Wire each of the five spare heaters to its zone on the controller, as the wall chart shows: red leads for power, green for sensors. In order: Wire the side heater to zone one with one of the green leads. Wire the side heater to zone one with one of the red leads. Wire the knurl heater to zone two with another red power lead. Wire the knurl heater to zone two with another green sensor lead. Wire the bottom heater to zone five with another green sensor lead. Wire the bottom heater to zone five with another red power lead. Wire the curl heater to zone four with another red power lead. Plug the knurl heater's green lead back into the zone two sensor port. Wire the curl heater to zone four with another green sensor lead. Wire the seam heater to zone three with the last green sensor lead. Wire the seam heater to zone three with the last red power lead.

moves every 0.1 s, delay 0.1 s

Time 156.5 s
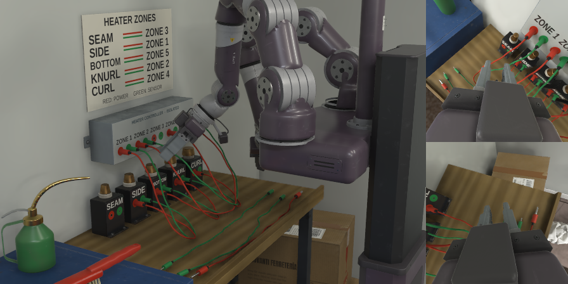C514 R537638715504571570600501494028e524530678 L462608624430571489484499599028e510501616

R505507497500511500500 L502524461500481500500
R505507498500511500500 L504527461500481501500
R505508497500511500500 L507530461500481501500
R505509498500511500500 L509533462500481500500
R505510499500511500500 L510535463500481500500
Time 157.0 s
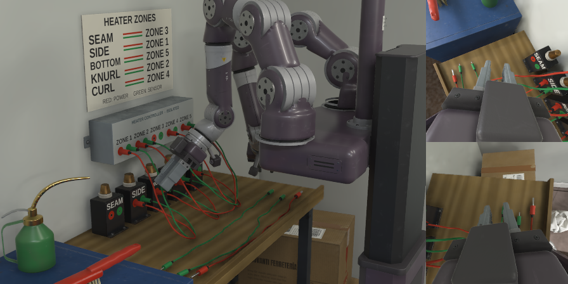C514 R540643713519571568596501473028e521535676 L463623603438571465450499587028e502516620

R505512500500511500500 L510536465500481500500
R506514501500511500500 L508535469500482500500
R506515502500511500500 L506535474500483500500
R505514503500509500500 L503536480500484500500
R504511502500507500500e501507504 L501535486500486500500e477535504
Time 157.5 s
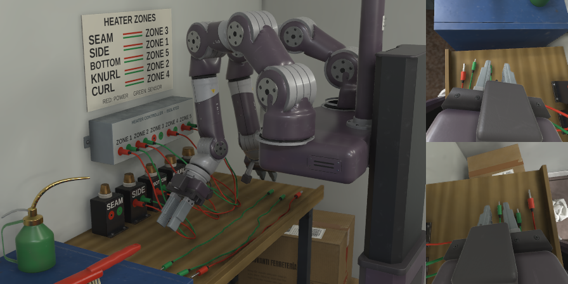C514 R542651714532571563589501454028e519542679 L467644586454570446423500564028e491536621

R503507501500505500500e499508503 L500527491501489500500
R502505501e497506504 L501518494501493500500
R502502500500501500500 L501508497
L501501499500499500500
hold
